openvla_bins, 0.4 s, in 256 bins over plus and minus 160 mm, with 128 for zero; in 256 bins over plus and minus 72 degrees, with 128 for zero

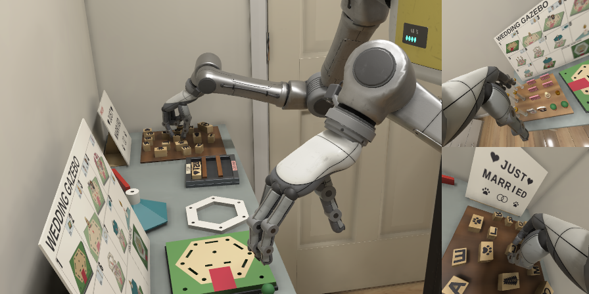R -133 -41 1541, 5 92 39, -95 -8 31, 10, tips 16 33 134, 16 70 135, 6 47 80, -11 43 71. L 103 117 675, 5 92 40, 91 -21 36, 104, tips 9 10 133, 25 -112 135, 6 -113 135, -11 -113 131. Base. Camera 596, -5 -92 -39

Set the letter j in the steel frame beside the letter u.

127 104 116 128 130 128 0 129 134 126 129 123 127 128 128 125 128 128 125 128 128 128 128 128 128 255 128 128 128 128 128 128 128 128 128 128 128 128 128 128 128
